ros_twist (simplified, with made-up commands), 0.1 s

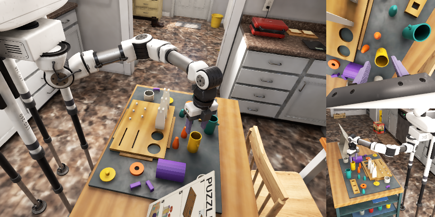R 818 -80 131, 0 -1 -100, 83 56 -1, 59. Base. Camera 748 -619 672, -9 75 -66, 98 17 7

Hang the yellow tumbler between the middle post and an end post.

twist: {linear: {x: 0.004, y: -0.009, z: -0.009}, angular: {x: 0.01, y: 0.05, z: 0.04}}
gripper: {position: 0.062}
cmd_vel: {linear: {x: 0.000, y: 0.000}, angular: {z: 0.00}}
